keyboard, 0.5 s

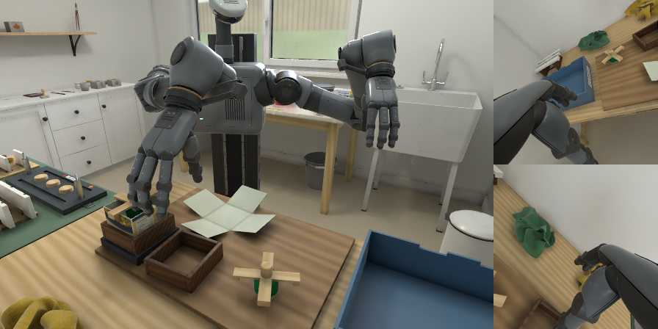R -119 242 445, 0 100 0, -42 0 -91, 96, tips 17 -13 122, 29 106 123, 6 107 125, -18 107 121. L 300 231 705, 0 100 0, 15 0 99, 96, tips 17 13 122, 29 -106 123, 6 -107 125, -18 -107 121. Camera 467, 0 40 92, 100 1 0

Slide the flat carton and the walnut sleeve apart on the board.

R> d57 w1 q4 L> d35 w32 q4
